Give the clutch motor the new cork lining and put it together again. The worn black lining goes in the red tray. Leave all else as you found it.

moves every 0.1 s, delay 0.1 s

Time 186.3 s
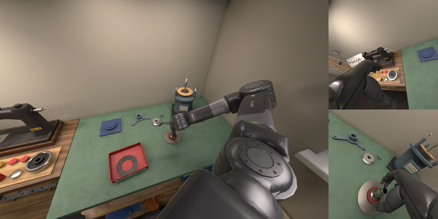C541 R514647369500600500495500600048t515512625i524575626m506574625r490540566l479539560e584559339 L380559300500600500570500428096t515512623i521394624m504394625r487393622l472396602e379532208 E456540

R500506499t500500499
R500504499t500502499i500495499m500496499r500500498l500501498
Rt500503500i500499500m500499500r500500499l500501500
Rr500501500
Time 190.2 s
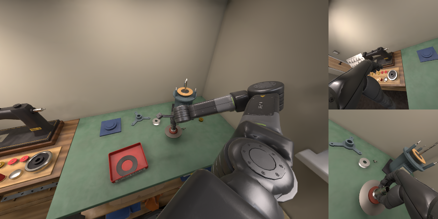C541 R515634371499600500498500600015t515530624i524559625m505561626r490543555l478542551e589558335 L380559300500600500570500428096t515512623i521394624m504394625r487393622l472396602e379532208 E456540

R509445522500504500500
R509446524500504499500
R510447526500504499500
R510448527500504500500
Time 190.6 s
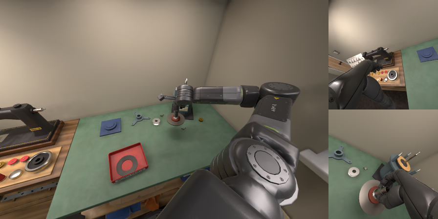C541 R518614380500600500503500600015t515530624i524559625m505561626r490543555l478542551e593557331 L380559300500600500570500428096t515512623i521394624m504394625r487393622l472396602e379532208 E456540

R511450528501505500500
R511451530501505500500
R512452531500504500500
R512453532500504500500
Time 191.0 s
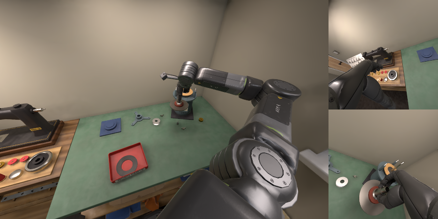C541 R523595391500600500509500600015t515530624i524559625m505561626r490543555l478542551e592555332 L380559300500600500570500428096t515512623i521394624m504394625r487393622l472396602e379532207 E456540

R513454534501505500500
R514455535501505500500
R515456536501504500500e481484512
R515459538501504500500e480483513
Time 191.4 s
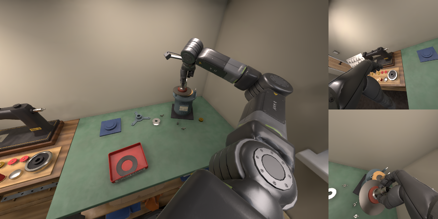C541 R528578405499600500515500599015t515530624i524559625m505561626r490543555l478542551e586552337 L380559300500600500570500428096t515512623i521394624m504394625r487393622l472396602e379532207 E456540

R516462540501505499500e477481513
R516471540501505499500
R515480539501504500500
R512495533501503500500
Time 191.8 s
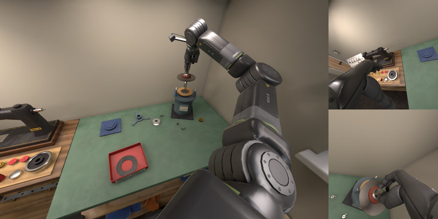C541 R535564424500600500522500598015t515530624i524559625m505561626r490543555l478542551e575544343 L380559300500600500570500428096t515512623i521394624m504394625r487393622l472396602e379532207 E456540

R509510523501503499500
R505518513
R503518506501502500500
R501512501
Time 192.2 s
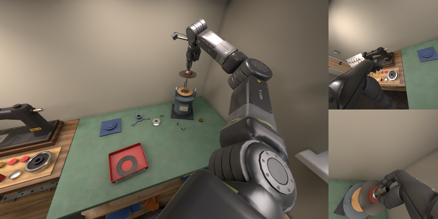C541 R538568432500600500525500597015t515530624i524559625m505561626r490543555l478542551e572544344 L380559300500600500570500428096t515512623i521394624m504394625r487393622l472396602e379532207 E456540

hold
hold
Rm500485492
hold
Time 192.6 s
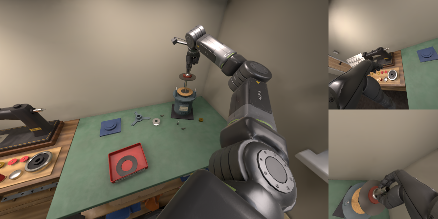C541 R538572433499600500526500597015t515530624i524559625m505561626r490543555l478542551e573545344 L380559300500600500570500428096t515512623i521394624m504394625r487393622l472396602e379532207 E456540

hold
hold
R500496497
hold
R500496497
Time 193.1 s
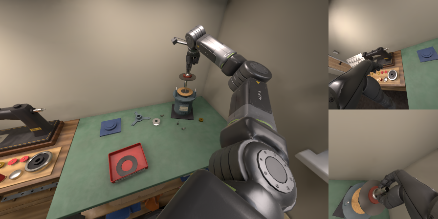C541 R538572433499600500526500597015t515530624i524559625m505560626r490543555l478542551e573545344 L380559300500600500570500428096t515512623i521394624m504394625r487393622l472396602e379532207 E456540

R500496497
hold
hold
R499497499
R498499499
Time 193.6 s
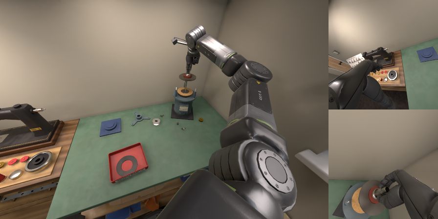C541 R538572433499600500526500597015t515530624i524559625m505560626r490543555l478542551e573545344 L380559300500600500570500428096t515512623i521394624m504394625r487393622l472396602e379532207 E456540

R498502499
R499506498
R500514498
R500521498
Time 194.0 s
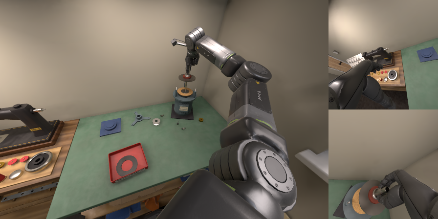C541 R538574433500600500526500597015t515530624i524559625m505560626r490543555l478542551e573546344 L380559300500600500570500428096t515512623i521394624m504394625r487393622l472396602e379532207 E456540

R500525498
R500525498
R500525498
R500525498
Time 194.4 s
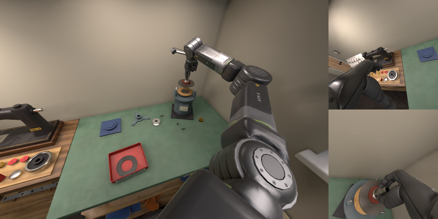C541 R538586433500600500526500597015t515530624i524559625m505560626r490543555l478542551e575550343 L380559300500600500570500428096t515512623i521394624m504394625r487393622l472396602e379532207 E456540

R500525498
R500523498
R500516498
R500509498
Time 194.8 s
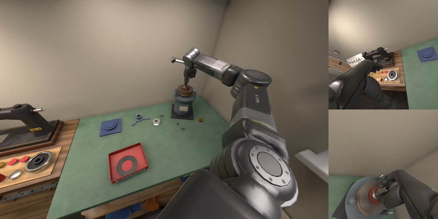C541 R538596433500600500526500597015t515529624i524559625m505560626r490543555l478542551e576552343 L380559300500600500570500428096t515512623i521394624m504394625r487393622l472396602e379532207 E456540

R500502498
hold
hold
hold
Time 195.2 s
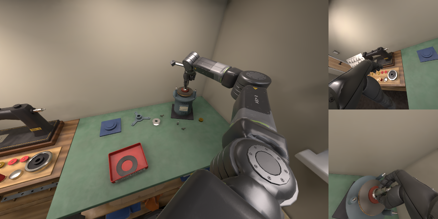C541 R538599433499600501526500597015t515529624i524559625m505560625r490543555l478542551e576553343 L380559300500600500570500428096t515512623i521394624m504394625r487393622l472396602e379532207 E456540

R500498499t501514496i498494498m500492497
Rt500501500i500500501m500499500
Rt500499500i500501500m500501500
R500498498t500499500i500502500m500502500
Rt500499499i500502499m500502499
R500497498t500498500i500503500m500503500
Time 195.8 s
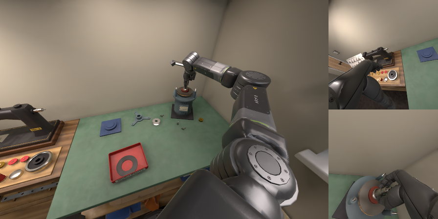C541 R538599434499600500526500597020t515527625i524561625m505562626r490543555l478542551e576553344 L380559300500600500570500428096t515512623i521394624m504394625r487393622l472396602e379532207 E456540

R500490498t500493499i500509500m500509499r500498504l500499503
R500481498t500489500i500514501m500514500
R500473498t500485500i500518500m501517500r500498507l501498506
R500470498t500488500i500515500m501514500r500500504l500499504
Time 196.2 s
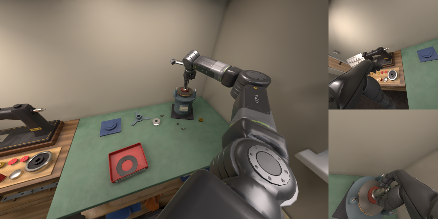C541 R538596434499600500526500597034t515521624i524569625m505571625r490542558l478541553e576552343 L380559300500600500570500428096t515512623i521394624m504394625r487393622l472396602e379532207 E456540

R497474498r500500504l500500503
R493481497500498500500r500500502l500500502
R483492495500496499500r500500502e494494502
R472502492500495500500r500500502
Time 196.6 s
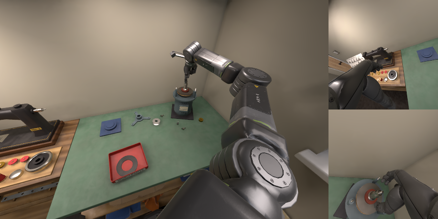C541 R536587433499600500525500597060t515510624i524584625m506584625r490541563l478540557e575550344 L380559300500600500570500428096t515512623i521394624m504394625r487393622l472396602e379532208 E456540

R461511489500494500500l501500501
R455518487500492500500r500499501
R451523487500491500500r500499501
R451526487500491500500l500499501
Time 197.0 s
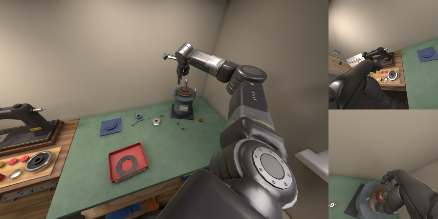C541 R523590430500600500517500599060t515509624i524584625m506585625r490541565l479540559e571549346 L380559300500600500570500428096t515512623i521394624m504394625r487393622l472396602e379532208 E456540

R451527486500490500500
R451528486500490500500
R452528487500491500500
R452530487500491500500
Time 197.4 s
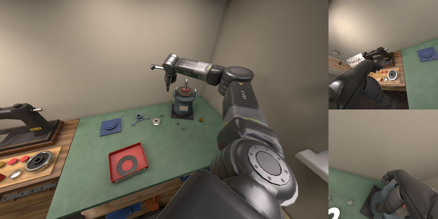C541 R504601425500600500504500600060t515509624i524584625m506585625r490540566l478539560e564551349 L380559300500600500570500428096t515512623i521394624m504394625r487393622l472396602e379532207 E456540

R454530488501491501500e473506508
R454531488501490501500
R455531488500490500500
R455533487500491500500
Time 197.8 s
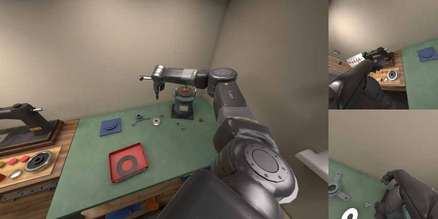C541 R483616420500600500489500599060t515509624i524584625m506585625r490540566l478539560e550555353 L380559300500600500570500428096t515512623i521394624m504394625r487393622l472396602e380531208 E456540

R456534488500491500500
R457536488500491501500
R458537489500491501500
R460539489501491500500
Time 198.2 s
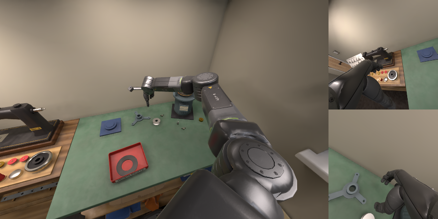C541 R467628416500600500479500598060t515509624i524584625m506585625r490540566l478539560e540559354 L380559300500600500570500428096t515512623i521394624m504394625r487393622l472396602e380531208 E456540

R465539490501491500500
R472537491501492500500
R482531494500494501500
R491522497500496500500
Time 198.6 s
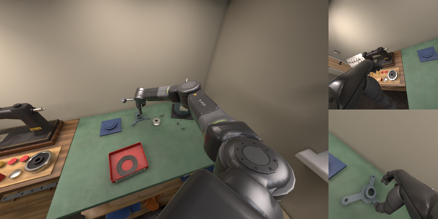C541 R453644413500600500467500594060t515509624i524584625m506585625r490540566l478539560e526568352 L381559300500600500570500428096t515512623i521394624m504394625r487393622l472396602e380531208 E456540

R498511499501498500500
hold
R501499499
hold
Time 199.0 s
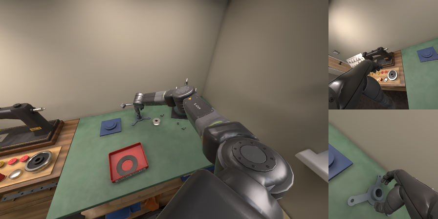C541 R451650412500600500463500593060t515509624i524584625m506585625r490540566l478539560e523572351 L381559300500600500570500428096t515512623i521394624m504394625r487393622l472396602e380531207 E456540

hold
hold
hold
R501499500
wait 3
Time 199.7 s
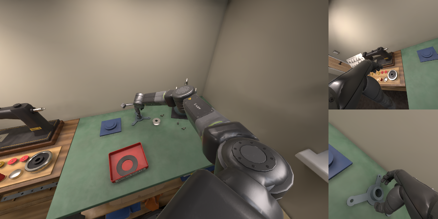C541 R451650413500600501463499593060t515509624i524584625m506585625r490540566l478539560e523572351 L381559300500600500570500428096t515512623i521394624m504394625r487393622l472396602e380531207 E456540

R500503498t500506500i500495500m500495500
R500507498
R501510498i500495500m500495500
R501510499t500504500i500495500m500495500
R500509499t500504500i500495500m500495500
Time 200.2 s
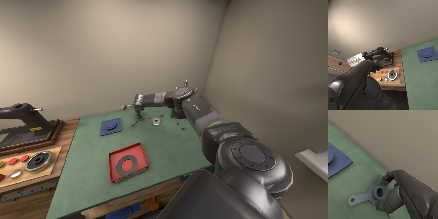C541 R451653412500600501463500593051t515514624i524579625m506580625r490540566l478539560e522574351 L381559300500600500570500428096t515512623i521394624m504394625r487393622l472396602e380531208 E456540

R500507499i500495500m500495500
Rt500504500i500495500m500495500
R501500499t500504500i500495500m500495500
Rt500504500i500495500m500495500
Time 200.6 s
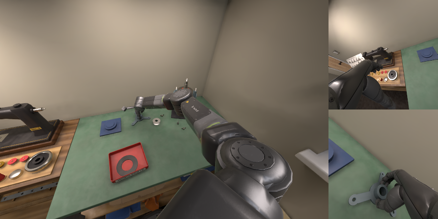C541 R451657412500600501463500593041t515518624i524573625m506574625r490540566l478539560e521575350 L381559300500600500570500428096t515512623i521394624m504394625r487393622l472396602e380531207 E456540

Rt500499500i500495500m500498500
Rt500504499i499498499m500498499
Rt501512498i499495499m500494498r500500498l501501498
Rt501519496i498494498m500492497r500500497
Rt501514498i499495499m500494498l501501497
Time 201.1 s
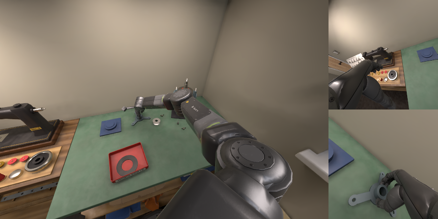C541 R451657412500600501463499593035t515520624i524570625m507571625r490540564l479539558e521576350 L381559300500600500570500428096t515512623i521394624m504394625r487393622l472396602e380531207 E456540

Rt501514498i499493499m500493498r500500497
R501496499r500500497l501500498
R501489499l500500498
R501479499500501500500r500500497l500500498
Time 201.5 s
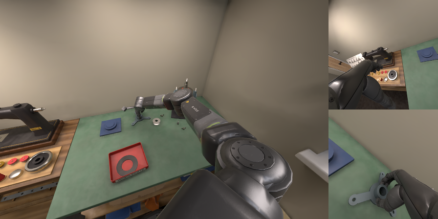C541 R451656412500600500463500593035t515521624i524570626m507571625r490540562l479540556e521575350 L381559300500600500570500428096t515512623i521394624m504394625r487393622l472396602e380531207 E456540

R501466500500503501500t501516496i499492498m499492497l500500498
R502456499500505501500t501518496i499491498m499491497r500501497l500501498
R505447500500507500500t501520495i499490498m499490497l500501498
R508442500500507500500r500501498l500501498
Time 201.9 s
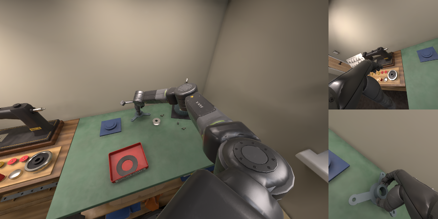C541 R452644412499600501468499595035t515521624i524570626m506571625r490541559l478540553e525570351 L381559300500600500570500428096t515512623i521394624m504394625r487393622l472396602e380531207 E456540

R513441501500508500500r500501498l500501498
R517442502500508500500i498490497
R521444504499508500500
R525445505499508500500r499502499
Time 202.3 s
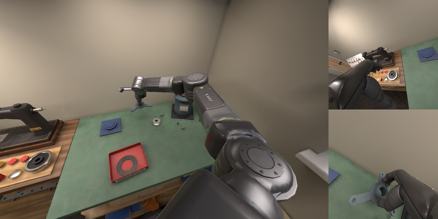C541 R457622414499600501478499598034t515521624i524570626m505571625r490542556l478542551e532559353 L381559300500600500570500428096t515512623i521394624m504394625r487393622l472396602e380531207 E456540

R529448505500508500500e521475500
R532451505500508500500
R536454506500508499500
R540456508500508499500
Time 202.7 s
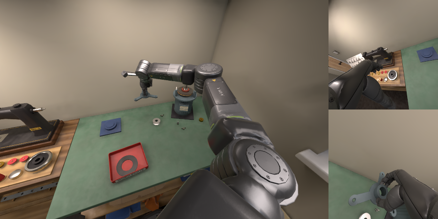C541 R469603416499600500490500599034t515521624i524570625m505571625r490543556l478542551e541550353 L381559300500600500570500428096t515512623i521394624m504394625r487393622l472396602e380531207 E456540

R542459509500508500500
R545462509500508500500
R547466509500508500500
R549469510500508500500
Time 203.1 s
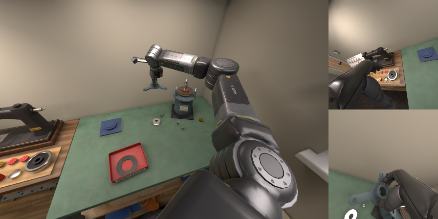C541 R486588420499600500500500600034t515521624i524570625m505571625r490543556l478542551e551545352 L381559300500600500570500428096t515512623i521394624m504394625r487393622l472396602e380531207 E456540

R551473510500508500500
R552476510500508499500
R553480511500508499500
R555483512500508500500
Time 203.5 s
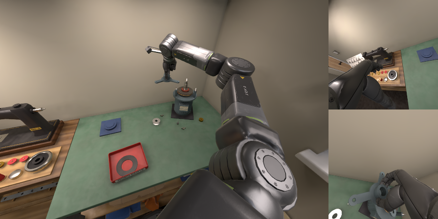C541 R506578425500600500511500599034t515521624i524570625m505571625r490543556l478542551e561544349 L380559300500600500570500428096t515512623i521394624m504394625r487393622l472396602e379531207 E456540

R556488511500508500500
R555491511500507500500
R550497510500507500500
R543502508500506500500
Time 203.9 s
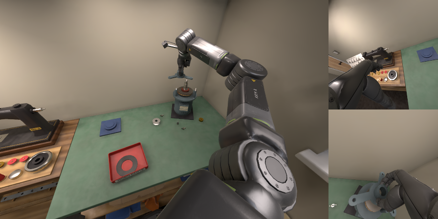C541 R528575431499600500522500598034t515521624i524570625m505571625r490543556l478542551e570545346 L380559300500600500570500428096t515512623i521394624m504394625r487393622l472396602e379531207 E456540

R529508505501505499500
R516512502501503499500
R505515499
R500514498
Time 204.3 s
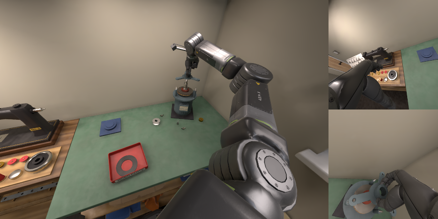C541 R538580433500600500527500596034t515521624i524570625m505571625r490543556l478542551e574547344 L380559300500600500570500428096t515512623i521394624m504394625r487393622l472396602e379532207 E456540

R500509498
hold
hold
hold
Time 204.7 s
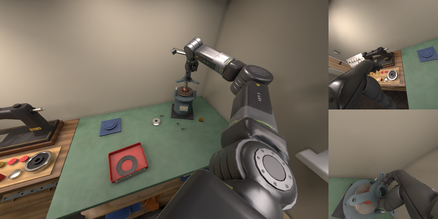C541 R538584433500600500527500596034t515521624i524570625m505571625r490543556l478542551e575548343 L380559300500600500570500428096t515512623i521394624m504394625r487393622l472396602e379532207 E456540

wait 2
R499496498
hold
R499496497
hold
Rt500519495m501491497
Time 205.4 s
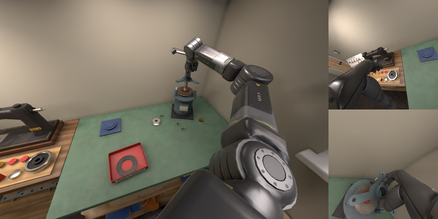C541 R538583433500600500527500596034t515521624i524570625m505571625r490543556l478542551e575548344 L380559300500600500570500428096t515512623i521394624m504394625r487393622l472396602e379532207 E456540

hold
hold
R500498499500501500500
R499500499500502500500
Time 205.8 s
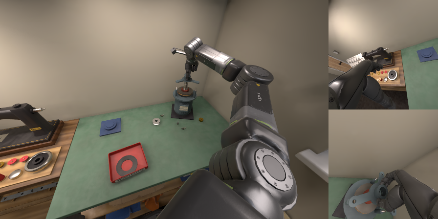C541 R538583433500600500527500596034t514521624i524570625m506571625r490543556l478542551e575548343 L380559300500600500570500428096t515512623i521394624m504394625r487393622l472396602e379532207 E456540

R499502499
R500502499
R500503499
R501503498
